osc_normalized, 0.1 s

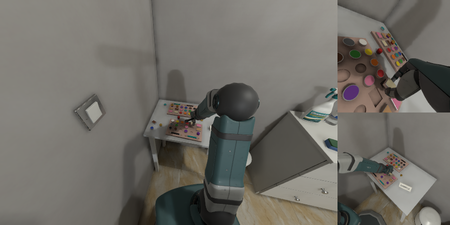R 567 -114 41, -1 -10 -99, 99 -10 0, 10, tips 15 29 124, 15 63 125, 7 45 63. Base. Camera 22 160 687, 72 -11 -68, -15 -99 0

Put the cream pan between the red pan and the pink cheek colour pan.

[0.000, -0.002, -0.007, 0.049, -0.022, -0.086, 1.00, 0.000, 0.000, 0.000, 0.000, 0.000, 0.000, 0.000, 0.000, 0.000, 0.000, 0.000, 0.000]
